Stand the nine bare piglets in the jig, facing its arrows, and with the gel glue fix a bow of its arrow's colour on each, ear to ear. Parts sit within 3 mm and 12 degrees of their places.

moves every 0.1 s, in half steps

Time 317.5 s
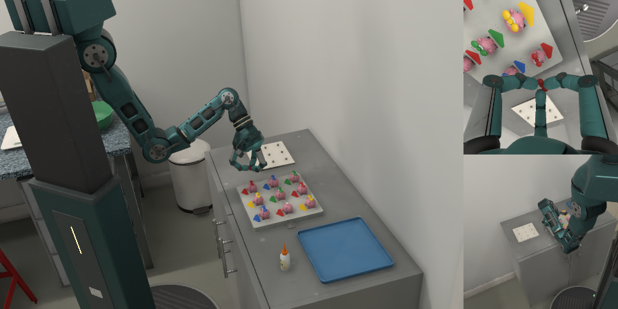C532 R494715565500600501432499574012t500486636i513507636m488507636e422682562

R568500406498496500500
R568500408
R568500408500496498500
R566502408
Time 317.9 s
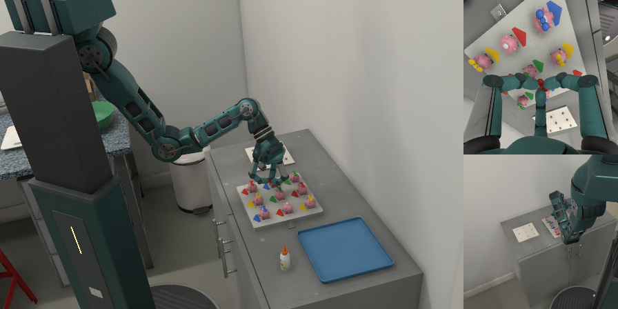C532 R509715545500600501431499572012t500486636i513507636m488507636e432678557

R559506415498498498500
R551512429498498498500
R534516453
R519516475500498498500
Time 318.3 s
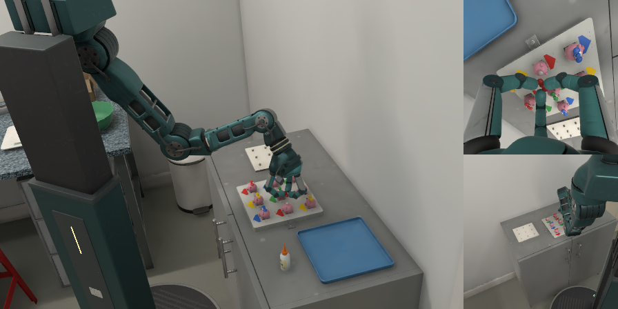C532 R518718532500600500430499571012t500486636i513507636m488507636e441674551

R507510491i497498498m501500500
R500504498
hold
hold
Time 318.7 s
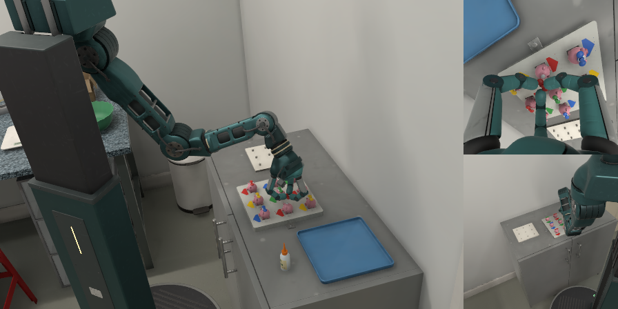C532 R518719531500600500429500571012t500486636i513507636m487507636e441673550

R500508498499506504500
R499516496497512510500
R499518496499510508500
R500518498499506504500
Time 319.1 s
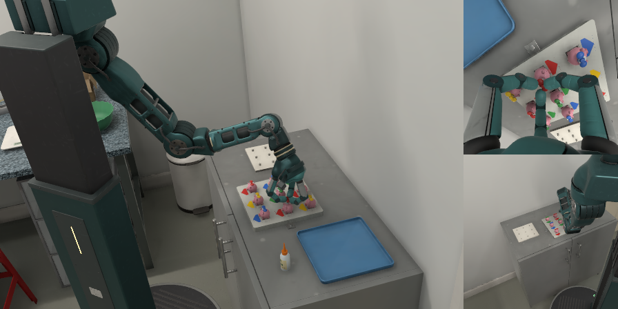C532 R518722530495600500434497575012t500486636i513507636m487507636e444672551

R498516498
R498510500
R500508500
R500506500
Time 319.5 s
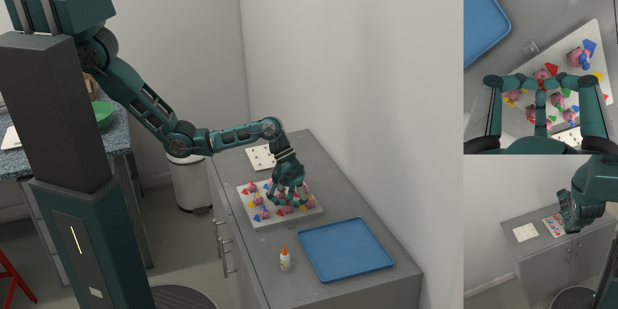C532 R518724530495600499434497575012t500486636i513507636m487507636e444672551

hold
hold
hold
Ri498499499
Ri499500500m501500500
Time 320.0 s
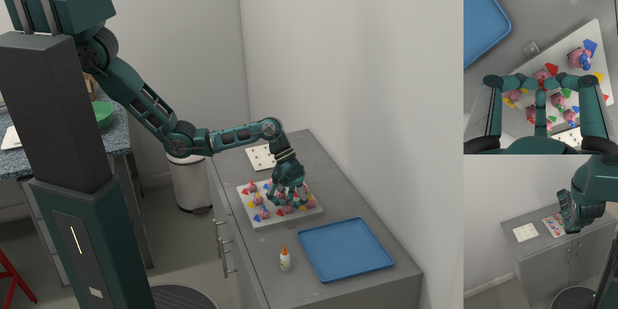C532 R518725530495600499434497575012t500486636i513507636m487507636e444672551

Rt500499500i501501500m499501500
Rt500498500i502501500m498501500
Rt500497500i502501500m497502500
Rt500496500i503501500
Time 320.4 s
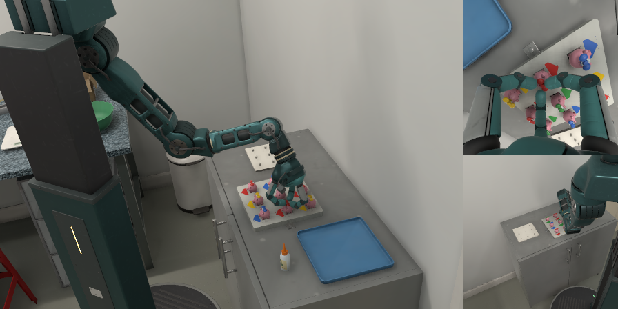C532 R518725530495600499434497575017t500484636i514508636m485509636e444672551

Rm498501500
hold
hold
hold
R500488500
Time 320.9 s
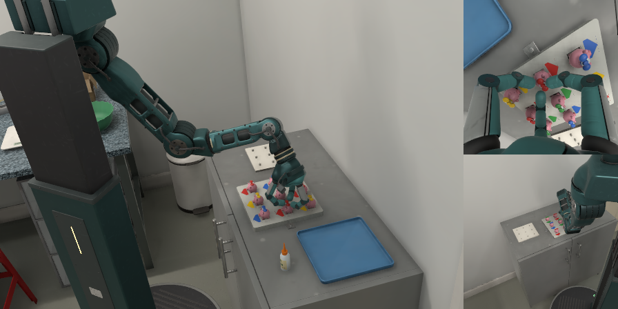C532 R518725530495600499434497575021t500481636i516509636m484509636e444672551

R500472500t500497500i502501500m498501500
R500452500500496500500t500492500i507504500m493504500
R500436500502490500500t500487501i512507501m488507501
R500414502502482498500t500486506i515509508m485508508
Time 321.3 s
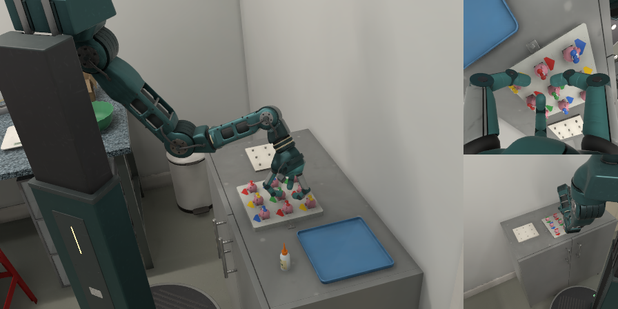C532 R518713530496600499431497572041t500471637i525514637m475514637e445671550

R501396508501476496500t500484515i512507513m488507513
R506394527501474496500t500483514i515509513m485509513
R509406549502472498500t500487508i511507508m488507508
R514442573502474498500
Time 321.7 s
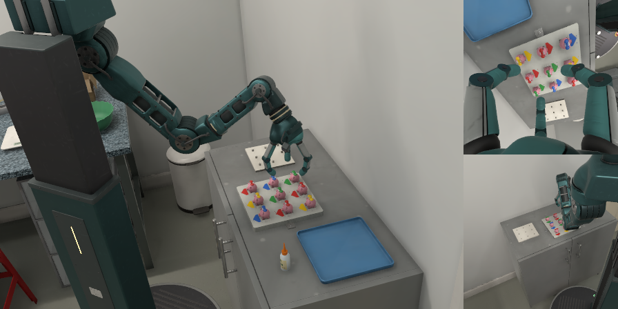C532 R520692538499600500418500557080t500452652i542524652m458524652e448669551

R517478580502478498500
R513498565502486498500t500499500
R508500541500492498500
R502500518500496500500
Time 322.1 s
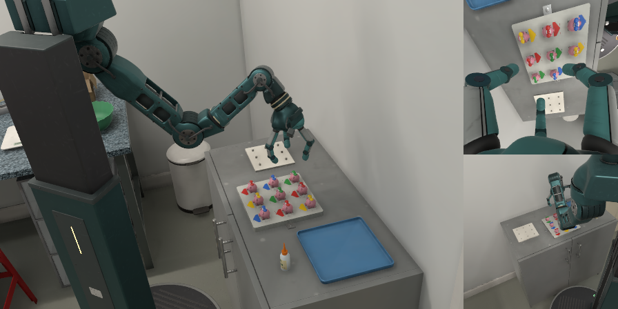C532 R522691550500600499413501549083t500450652i543525652m456525652e450668557

hold
hold
hold
R501500490496500499500
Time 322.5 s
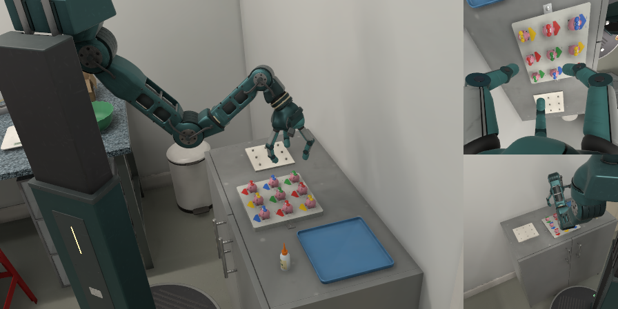C532 R522691550500600500413500549083t500450652i543525652m456525652e450668557

R499498476490500497500
R496496456479500495500
R493496436469500492500
R494496422462500489500
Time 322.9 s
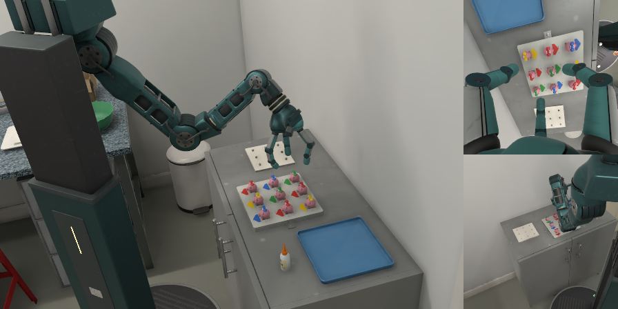C532 R521691538504598482413513547083t500450652i543525652m456525652e448670556

R493494416458500488500
R493494418460500489500
R494496426464500491500
R495496446473500494500
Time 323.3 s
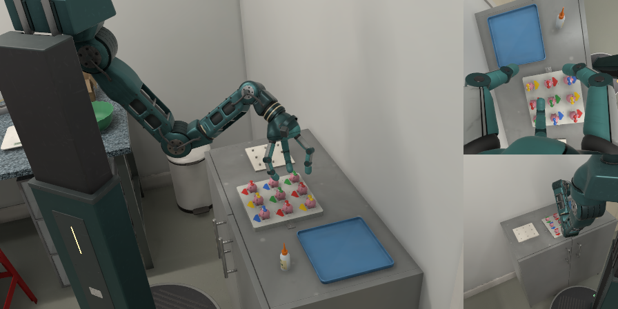C532 R520689521512589457415531541083t500450652i543525652m456525652e441674555

R496498468483500496500
R498500486492500497500
hold
R500500502
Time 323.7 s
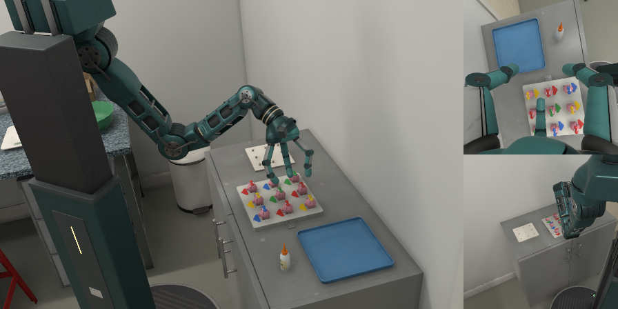C532 R520689518513587452415535539083t500450652i543525652m456525652e438675554

hold
hold
hold
R500500500
